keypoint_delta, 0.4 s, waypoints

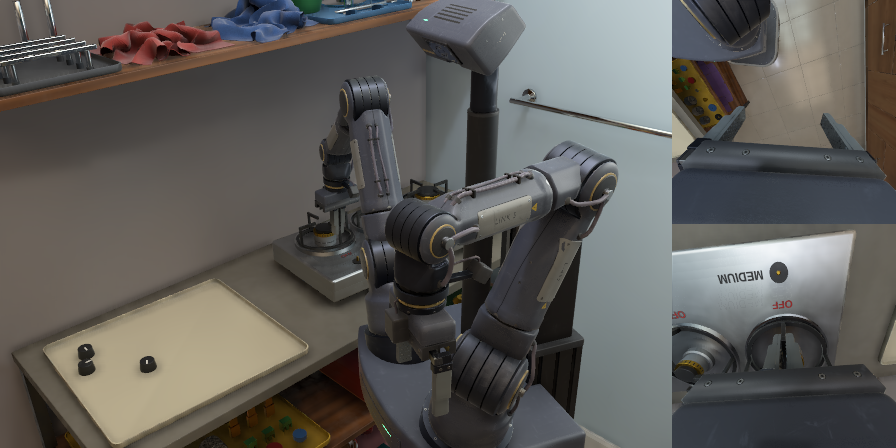R -38 837 1692, -3 100 4, -82 0 -58, 6. L 84 613 771, 0 100 0, 30 0 -95, 110. Base. Camera 1781, -2 44 90, 100 5 0

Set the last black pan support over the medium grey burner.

R505508493489498507498498513 L499500500 B501500500
